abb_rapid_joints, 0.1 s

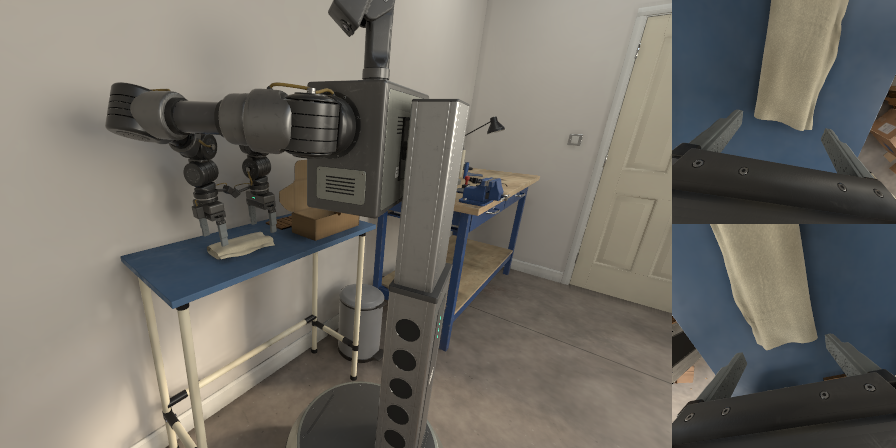R joints 96 3 -114 98 -70 4 109, 470 -58 67, -2 -7 -100, 97 -26 0, 110. L joints 93 18 -111 96 -64 4 63, 516 119 67, -3 -10 -99, -97 25 0, 110. Torso joints 784. Base. Camera -257 770 431, 44 -84 -31, -88 -47 3
T_ROB_R: MoveAbsJ [95.6,3.2,-113.6,97.7,-70.1,3.8,108.6], vmax, fine, tool0;
T_ROB_R: g_MoveTo 109.9;
T_ROB_L: MoveAbsJ [93.5,18.3,-111.0,96.0,-64.5,3.9,62.9], vmax, fine, tool0;
T_ROB_L: g_MoveTo 109.8;
Set_torso [784.2];
Set_base [0.0,0.0,0.0];

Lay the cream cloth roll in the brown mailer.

T_ROB_R: MoveAbsJ [95.0,3.2,-113.9,97.4,-69.8,3.3,107.8], vmax, fine, tool0;
T_ROB_L: MoveAbsJ [92.9,18.1,-111.2,95.7,-64.2,3.4,62.9], vmax, fine, tool0;
